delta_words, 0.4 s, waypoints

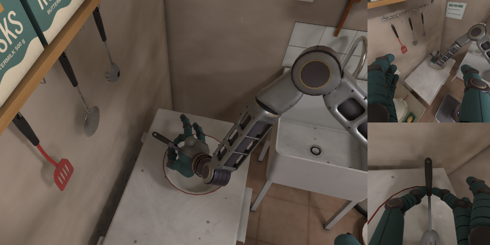R -61 1116 680, -43 60 67, 53 -43 73, 12, tips 0 -20 231, 37 125 232, 0 20 234, -37 125 232. L 116 449 58, -35 48 81, 93 4 38, 202, tips 0 120 232, 37 -117 234, 0 -117 234, -37 -117 234. Camera 1262, -2 81 59, 100 2 0

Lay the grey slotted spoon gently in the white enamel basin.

R right 2 down 8 near 2 tipaway 0 close 12t500519492i500500500m500471487r500500500 L right 0 tipaway 0
